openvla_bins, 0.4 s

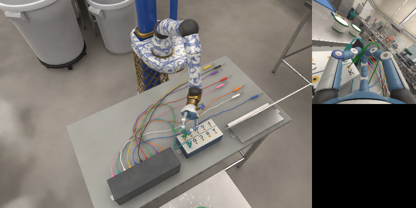R 142 134 1085, -29 81 -52, -95 -29 8, 6, tips 0 -16 146, 7 5 144, -6 5 144. Base. Camera 2007, -4 -56 -83

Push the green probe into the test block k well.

128 131 133 132 128 128 41 128 135 121 122 125 122 134 125 122 128 128 128
